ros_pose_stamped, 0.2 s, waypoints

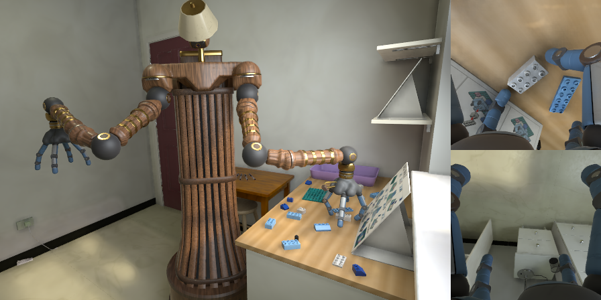R 230 -701 286, 0 0 -100, 98 17 0, 195, tips 0 -110 179, 109 0 179, 0 109 179, -109 0 179. L 455 614 24, 0 0 -100, -58 -81 0, 85, tips 0 52 179, 146 0 158, 0 -52 179, -146 0 158. Base. Camera 1487 -11 566, -98 8 -20, 9 100 -4
right_pose: {position: {x: 0.2299, y: -0.7013, z: 0.2860}, orientation: {x: -0.643, y: -0.766, z: 0.000, w: 0.000}}
right_gripper: {position: 0.1954}
right_thumb: {thumb_x: 0.0000, thumb_y: -0.1096, thumb_z: 0.1789}
right_index: {index_x: 0.1094, index_y: 0.0000, index_z: 0.1790}
right_middle: {middle_x: 0.0000, middle_y: 0.1094, middle_z: 0.1790}
right_ring: {ring_x: -0.1094, ring_y: 0.0000, ring_z: 0.1790}
left_pose: {position: {x: 0.4548, y: 0.6145, z: 0.0243}, orientation: {x: 0.952, y: -0.305, z: 0.000, w: 0.000}}
left_gripper: {position: 0.0850}
left_thumb: {thumb_x: 0.0000, thumb_y: 0.0524, thumb_z: 0.1785}
left_index: {index_x: 0.1458, index_y: 0.0000, index_z: 0.1578}
left_middle: {middle_x: 0.0000, middle_y: -0.0522, middle_z: 0.1789}
left_ring: {ring_x: -0.1460, ring_y: 0.0000, ring_z: 0.1576}
base: {forward: 0.0000, left: 0.0000, turn_left: 0.000}

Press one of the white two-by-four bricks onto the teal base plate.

right_pose: {position: {x: 0.2298, y: -0.7013, z: 0.2860}, orientation: {x: -0.643, y: -0.766, z: 0.000, w: 0.000}}
left_pose: {position: {x: 0.4556, y: 0.6144, z: 0.0193}, orientation: {x: 0.952, y: -0.305, z: 0.000, w: 0.000}}
left_index: {index_x: 0.1459, index_y: 0.0000, index_z: 0.1579}
left_middle: {middle_x: 0.0000, middle_y: -0.0523, middle_z: 0.1789}
left_ring: {ring_x: -0.1462, ring_y: 0.0000, ring_z: 0.1577}
base: {forward: 0.0001, left: -0.0001, turn_left: 0.000}
